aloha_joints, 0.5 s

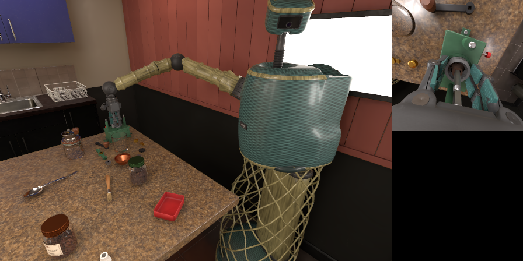R joints 118 54 45 77 111 73 -10, 827 -556 107, 0 0 -100, 40 -92 0, 51. Torso joints 807. Base. Camera 730 838 637, -29 -86 -41, -95 32 0
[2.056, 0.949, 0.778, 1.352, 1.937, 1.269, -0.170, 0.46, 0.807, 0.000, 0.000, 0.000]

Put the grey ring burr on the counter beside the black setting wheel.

[2.078, 0.949, 0.780, 1.353, 1.941, 1.292, -0.171, 0.37, 0.807, 0.000, 0.000, 0.000]
